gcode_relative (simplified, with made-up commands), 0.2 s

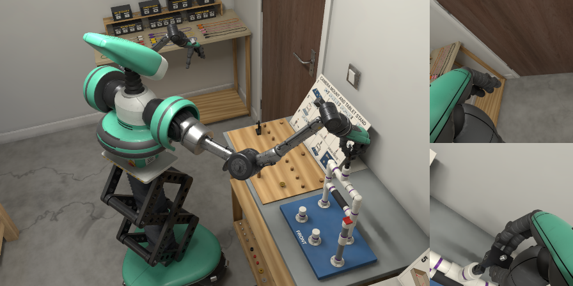R 263 -777 394, 2 -2 -100, 82 -58 3, 15, tips 14 32 123, 24 62 125, 5 62 125, -10 43 56, -22 42 51. L 533 156 307, 0 0 -100, -100 0 0, 96, tips 15 12 123, 21 -106 124, 4 -106 125, -13 -107 122, -28 -104 102. Base. Camera -707 -1075 1298, 55 51 -66, 63 -77 -7

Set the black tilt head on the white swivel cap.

T1 G91 G1 X0.0 Y0.0 Z0.0 A0.0 B0.0 C0.0 S0.1
